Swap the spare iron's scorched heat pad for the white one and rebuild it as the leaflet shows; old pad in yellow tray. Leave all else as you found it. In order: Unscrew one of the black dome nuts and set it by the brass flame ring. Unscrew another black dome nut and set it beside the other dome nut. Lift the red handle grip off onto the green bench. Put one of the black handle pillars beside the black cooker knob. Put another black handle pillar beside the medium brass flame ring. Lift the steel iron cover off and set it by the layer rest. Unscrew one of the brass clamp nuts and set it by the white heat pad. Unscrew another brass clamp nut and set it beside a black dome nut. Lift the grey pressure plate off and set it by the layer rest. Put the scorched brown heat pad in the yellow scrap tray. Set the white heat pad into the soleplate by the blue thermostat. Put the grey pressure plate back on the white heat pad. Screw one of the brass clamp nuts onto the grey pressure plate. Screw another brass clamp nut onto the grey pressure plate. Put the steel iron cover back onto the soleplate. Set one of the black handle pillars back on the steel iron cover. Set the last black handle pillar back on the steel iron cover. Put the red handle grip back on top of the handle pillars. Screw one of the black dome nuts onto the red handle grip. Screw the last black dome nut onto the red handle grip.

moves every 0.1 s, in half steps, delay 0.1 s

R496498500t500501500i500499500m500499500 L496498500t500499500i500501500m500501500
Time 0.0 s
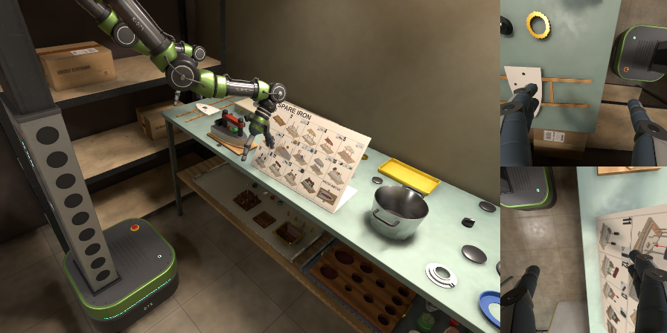C536 R515663501500600500571500570126t500425646i512574647m488574647e448583489 L426663617500600500429500430126t500575645i512426647m488426647e370578584

R486502505500498498500t500509500i500491500m500491500 L494500504502494498500t500491500i500509500m500509500
R469512516502496496500t500512500i500488500m500488500 L488504507506486498500t500488500i500512500m500512500
R440524529504494492500t500511500i500489500m500489500 L479508513510472497500t500489500i500511500m500511500
R410534539505490488500t500510499i500490499m500490499 L469510518514460495500t500489500i500511500m500511500
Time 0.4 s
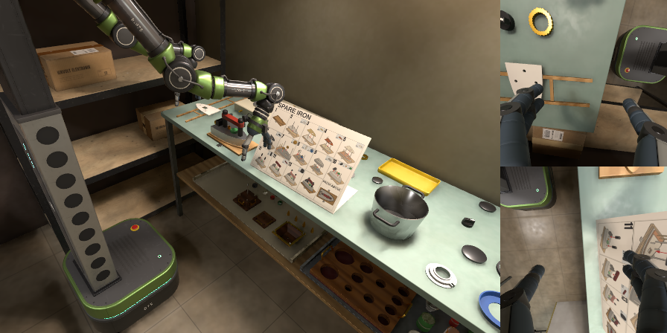C536 R511665504502600501570498572110t500436646i512562647m488562647e443586489 L425664618500600503434502425110t500564646i512437647m488437647e367579584

R388534540507490484500t500511500i500489500m500489500 L463508520514450493500t500489500i500511500m500511500
R374530538507488484500t500511500i500489500m500489500 L457506518514446493500t500489500i500511500m500511500
R370520527509488484500t500512500i500488500m500488500 L455504516512444493500t500489500i500511500m500511500
R369514519509488486500t500511500i500489500m500489500 L453502510512444495500t500489500i500511500m500511500
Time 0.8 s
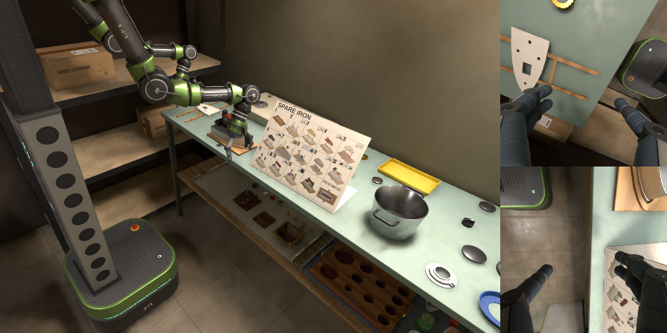C536 R491670511511599505564489576085t500448646i512550647m488550647e420595484 L418665621502599512461512409086t500552646i512449647m488449647e357586580

R367504509511490489500t500511500i500489500m500489500 L452498506510442495500t500489500i500511500m500511500
R368496501511490489500t500511500i500488500m500488500 L450494499508442494500t500489500i500511500m500511500
R368486493511492489500t500507500i500494500m500494500 L450490495504442494500t500489500i500512500m500512500
R369478485511492491500t500511498i500492499m500492499 L448486491502444494500t500488500i500512500m500512500
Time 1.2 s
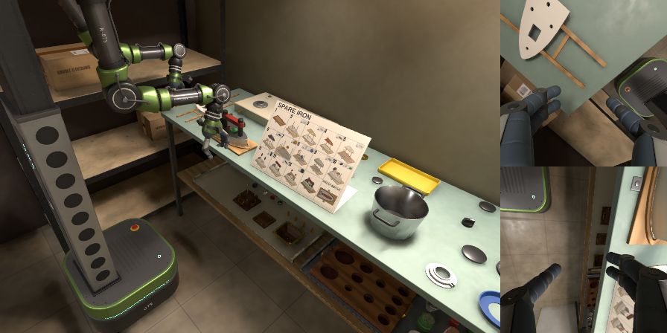C536 R471671512517598511559481579062t500460646i512539647m488539647e402598476 L411665622500599517491517402063t500541646i512460647m488460647e348591576

R371470477512494493500t500503500i500497500m500497500 L449482485500444494500t500488500i500512500m500512500
R375464472512494493500t500511498i500491499m500491499 L447480481498444494500t500494499i500504499m500504499
R380458466512496495500t500524494i500480496m500480496 L447476475496442494500t500481494i500515496m500515496
R384452458510498495500t500507499i500494499m500494499 L449472471494442494500t500495499i500504499m500504499
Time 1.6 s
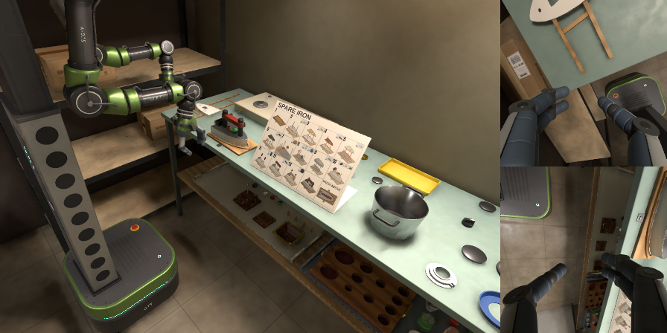C536 R446664508522596519554472579039t500473644i512529646m488529646e377594457 L401661619497599516530516406037t500527645i512473646m488473646e335596567

R388448452510500497500t500493502i500504501m500504501 L450468467492444494500t500483495i500513497m500513497
R391448448510502499500 L452466463490444493500t500505503i500497502m500497502
R391452442508508502500 L452462457486446493500t500506503
R393460436506514506500 L456458454484446491500t500510503
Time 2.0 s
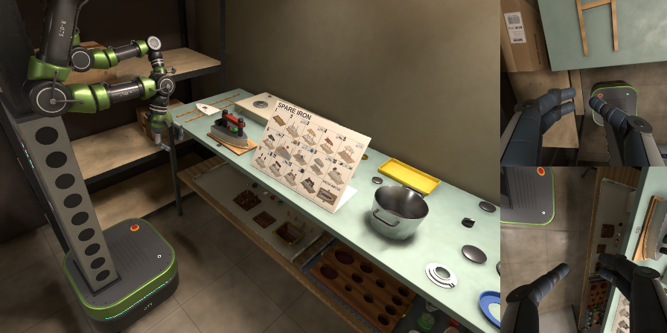C536 R427656499524594524555466577048t500467646i512532647m488532647e363584439 L392655613497600509560509421027t500521645i512478646m488478646e325598558

R405476437504516508500 L462458456484452493500t500505501
R425494446502518508500 L470462462488460493500i500499500m500499500
R450504463500514508500 L481474473492474496500
L491486486496486498500
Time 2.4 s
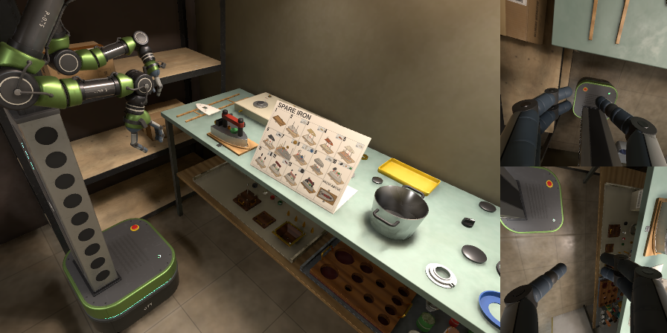C536 R413653490522595523563468571049t500466646i512532647m488532647e356575428 L387649606499600502578502437034t500526646i512475647m488475647e319598552

hold
hold
hold
hold
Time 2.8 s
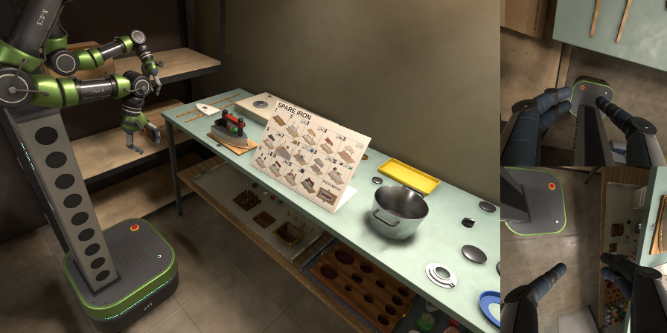C536 R412653489521595522565469569050t500466646i512532647m488532647e355573427 L386648605500600500580500440034t500526646i512475647m488475647e318598549

B500498500
B502493500
B504485500
B506477499
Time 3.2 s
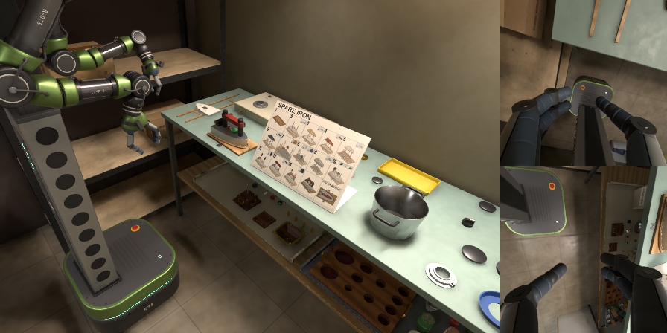C536 R413653488522595522565469570050t500466646i512532647m488532647e358574425 L388648604500600500580500440034t500526646i512475647m488475647e320598548

B507470499
B509463499
B511457499
B513452499
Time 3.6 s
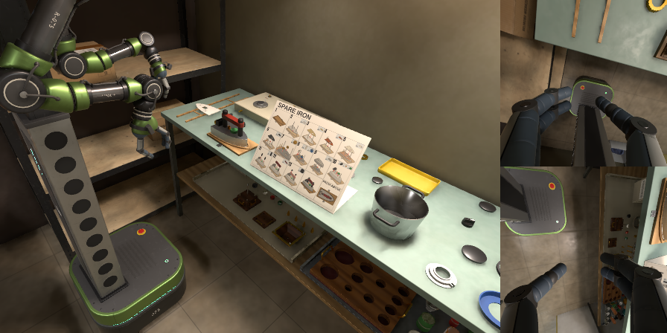C536 R425653481521595522565469569050t500466646i512532647m488532647e366574420 L400648597500600500580500440034t500526646i512475647m488475647e329598542

B514447499
B514442498
B515438498
B516436498
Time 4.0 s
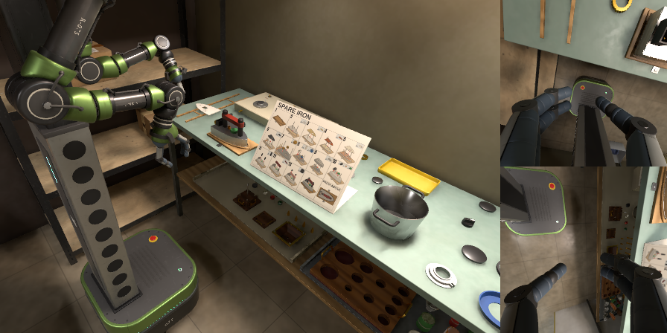C536 R445653468521595522565469569050t500466646i512532647m488532647e386574408 L421648585500600500579500439034t500526646i512475647m488475647e349598531

B517433499
B517432498
L500500500 B517432498
B517432498
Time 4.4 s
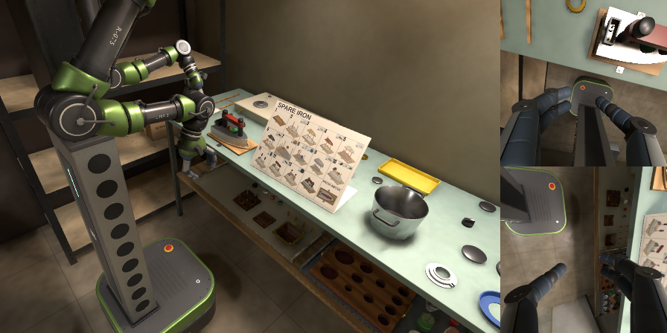C536 R474653450521595522566469569050t500466646i512532647m488532647e416574389 L450648567500600501579500439034t500526646i512475647m488475647e381598512

R498500500 B517433499
B516436499
B515439498
B515442498
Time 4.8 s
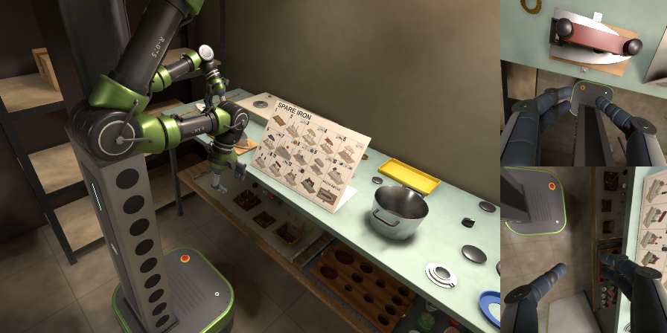C536 R498653434521595522566469568050t500466646i512532647m488532647e440574373 L475648551500600501579501438034t500526646i512475647m488475647e405598497

B514447498
B512452499
B510458499
B509464499
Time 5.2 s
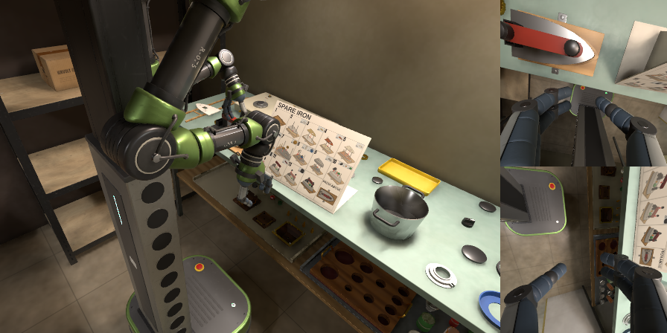C536 R517654422521595522567469568050t500466646i512532647m488532647e458574362 L494648539500600501579501438034t500526646i512475647m488475647e424598485

B508471499
B506478500
B504485500
hold
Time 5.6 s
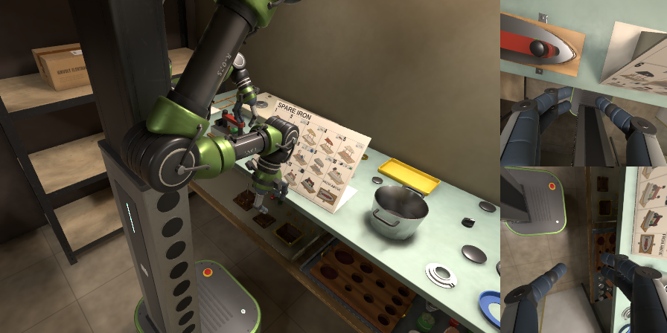C536 R525654417521595522567469568050t500466646i512532647m488532647e466574357 L502648534500600501579501438034t500526646i512475647m488475647e431598480

hold
hold
hold
hold
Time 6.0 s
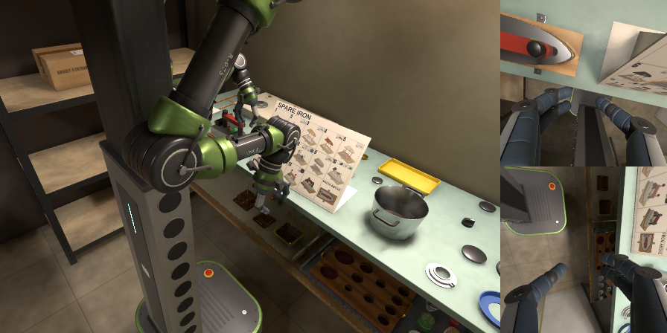C536 R525653417522595522566469568050t500466646i512532647m488532647e467574356 L502648534500600500579500438034t500526646i512475647m488475647e433598480

hold
hold
hold
hold
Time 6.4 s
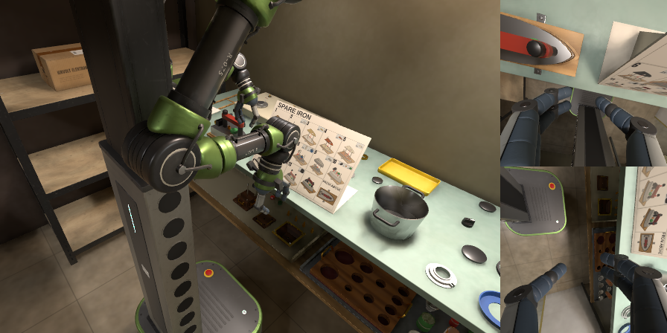C536 R525653417522595522567469568050t500466646i512532647m488532647e467574356 L503648534500600501578500438034t500526646i512475647m488475647e433598480

hold
L493496518
L490490538500502500500
L482484567
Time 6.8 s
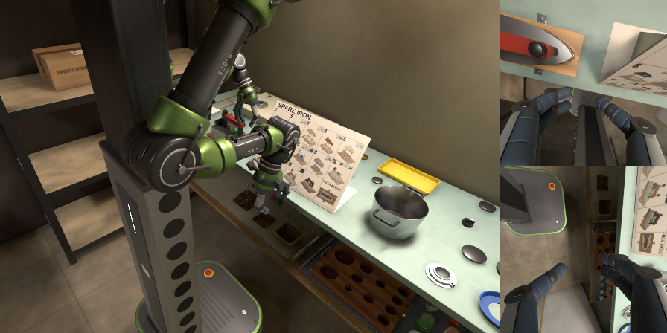C536 R525653417522595522567469568050t500466646i512532647m488532647e467574356 L502648536500600500578500438034t500526646i512475647m488475647e434598481

L477480591500504500500
L475476605500504500500
L475476605500504500500
L480480583
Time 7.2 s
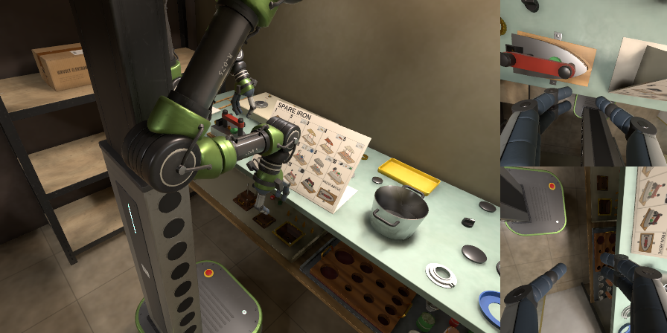C536 R525653417522595522567469568050t500466646i512532647m488532647e467574356 L498644553500600500577500436034t500526646i512475647m488475647e440598491

L483486559500502500500
L490490530
L495494512
hold
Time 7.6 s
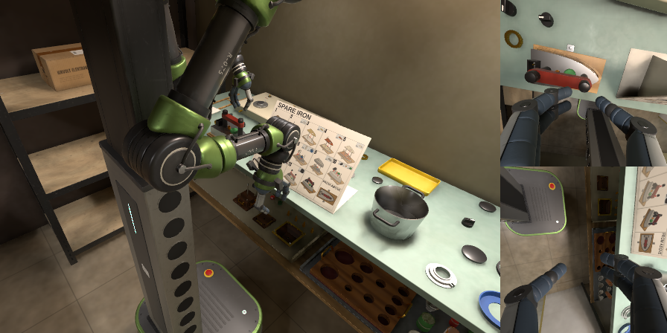C536 R525653417522595522567469568050t500466646i512532647m488532647e467574356 L496642561501600500576499435034t500526646i512475647m488475647e443597497

hold
hold
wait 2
L500514496
L500528494500502500500
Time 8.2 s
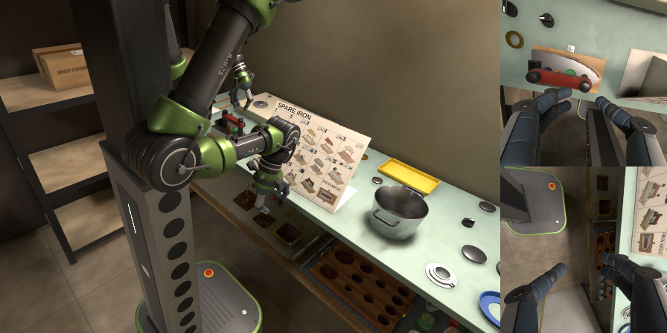C536 R525653417522595522567469568050t500466646i512532647m488532647e467574356 L496642561500600500576500435034t500526646i512475647m488475647e443597497

L500546492500514500500
L500556492500528500500
L500556496500534500500
L500550498500532502500t500496500i500504500m500504500
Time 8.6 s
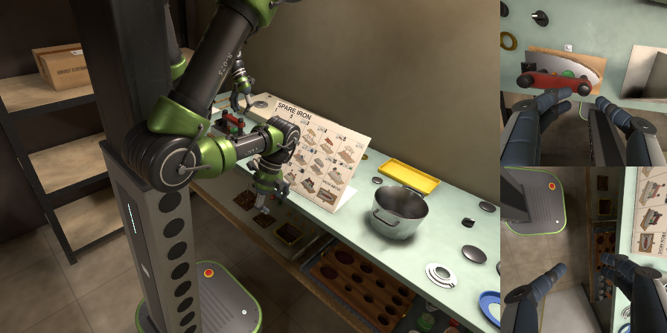C536 R525653417522595522567469568050t500466646i512532647m488532647e467574356 L496650560500600500569500428034t500526646i512475647m488475647e443597497

L500538500500522500500t500495500i500505500m500505500
L500530500t500495500
L500518498t500495500i500505500m500505500
Lt500495500i500505500m500505500
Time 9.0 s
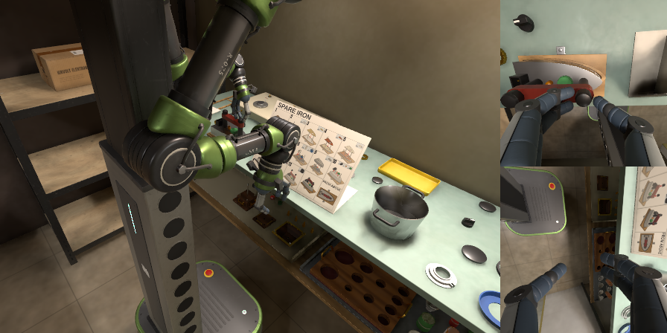C536 R525653417522595522567469568050t500466646i512532647m488532647e467574356 L496657560500600500560500420025t500522646i512479647m488479647e444596499

Lt500499500i500505500m500505500
Lt500501500i500505500m500505500
Li500505500m500501500
Lt500496498i500501499m500502499
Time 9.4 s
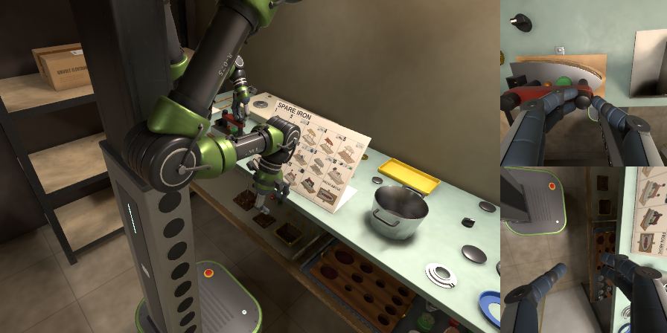C536 R525653417522595522567469568050t500466646i512532647m488532647e467574356 L496658560500600500560500420020t500521646i512484647m488483647e444596499

Lt500492497i500504498m500504498
Lt500489497i500505498m500506498
Lt500492498i500504498m500505498
Li500505498
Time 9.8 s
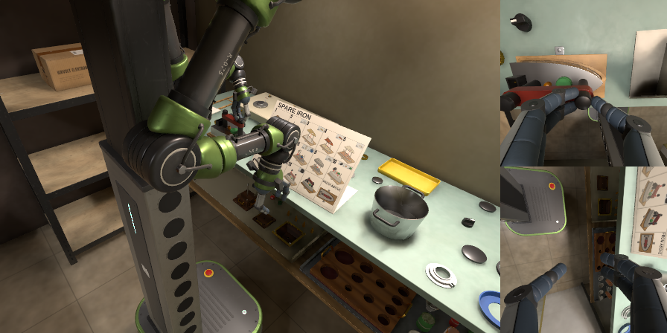C536 R525653417522595522567469568050t500466646i512532647m488532647e467574356 L496658560500600500560500420017t500518645i512484646m488484646e444596499

hold
Lm500506498
hold
L498498500t500492497
hold
L498496500
Lt500491497i500506498m500507498
Li500507498
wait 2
L498498500500454500500t500486494i500510496m500510496
L498498500500408502500t500483493i500511495m500512495
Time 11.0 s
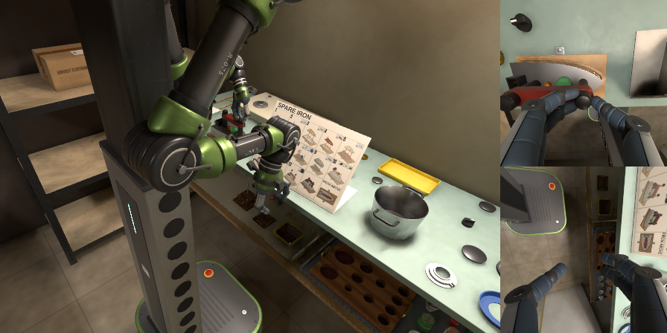C536 R525653417522595522567469568050t500466646i512532647m488532647e467574356 L496658560500600500561500421017t500519645i512485646m488484646e444597498

L498498500500372500500m500513495
L498496500500364500500
L498496500502362498500i500510496
L498496500502362500500
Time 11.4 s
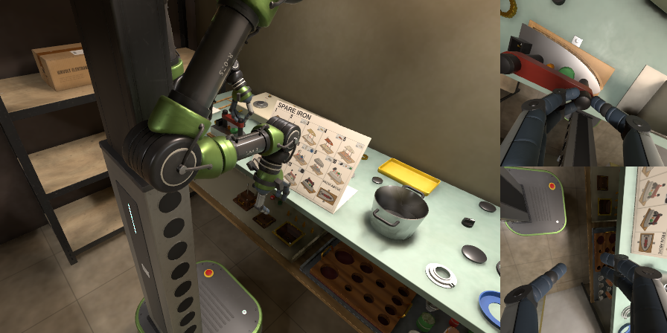C536 R525653417522595522567469568050t500466646i512532647m488532647e467574356 L496658560499600499596501470016t500518645i512486646m488485646e439598490

L498496500502366498500
L498496500502372498500t500486495i500509497m500510496
L500496500502406498500t500494498i500504499m500505499
L500496500502450498500t500501500i500499500m500499500
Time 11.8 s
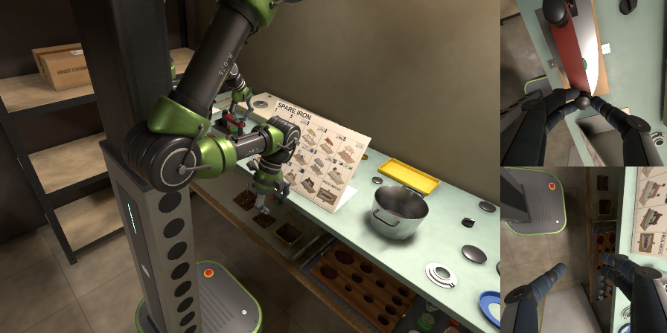C536 R525653417522595522567469568050t500466646i512532647m488532647e467574356 L496658560499600499583501555016t500518645i512486646m488484646e433598479

L500498500502514498500t500502500i500498500m500498500
L500498498502566500500t500502500
L500498498500606500500
L502498498500626500500
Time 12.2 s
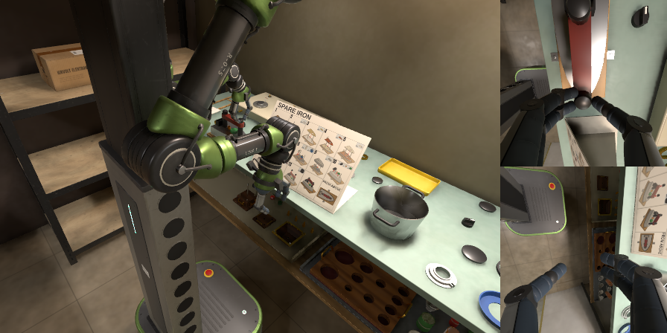C536 R525653417522595522566469568050t500466646i512532647m488532647e467574356 L496658560499600500588501547021t500521645i512484646m488482646e434598481

L502498500500634498500
L502500500500638498500
L500500500500638498500
L500498500498638500500t500499500
